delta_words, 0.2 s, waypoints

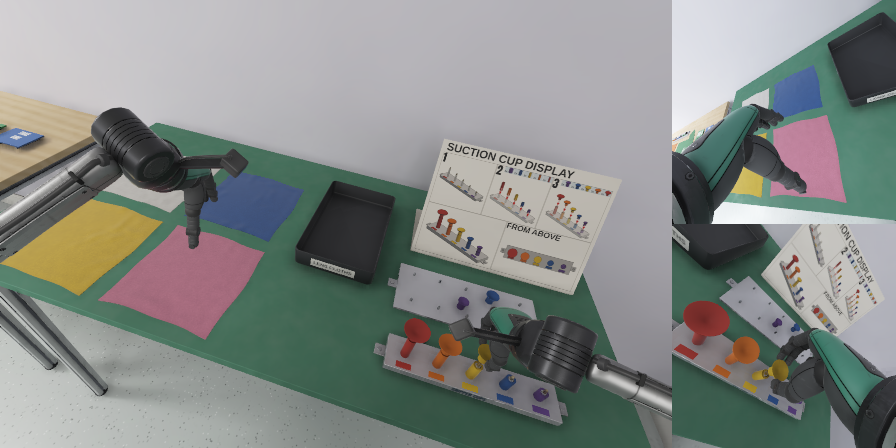R 330 512 270, 13 99 -3, 28 0 96, 30, tips 16 24 124, 24 69 125, 6 68 125, -10 41 60, -21 41 55. L -188 390 424, 0 100 0, 5 0 -100, 96, tips 15 12 123, 21 -106 124, 4 -106 125, -13 -107 122, -28 -104 102. Base. Camera 619, 8 67 74, 99 -11 0

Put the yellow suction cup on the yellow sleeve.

R left 1 near 2 tipaway 0 close 14t500502500i500499500m500499500r500500501l500499501 L right 0 B500500500
